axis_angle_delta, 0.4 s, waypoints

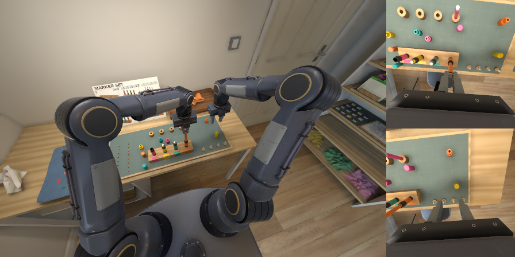R 476 -285 201, 0 0 -100, 1 -100 0, 40. L 446 -95 211, -1 0 -100, 1 -100 0, 9. Base. Camera 45 -22 758, 59 -17 -79, -28 -96 0

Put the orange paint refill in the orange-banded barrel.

right position: 0.0 0.0 0.0
left position: 0.0 0.1 -5.4; rotation: -0.55 -0.80 0.23 0.1; gripper: 0.6
base: 0.0 0.0 0.0
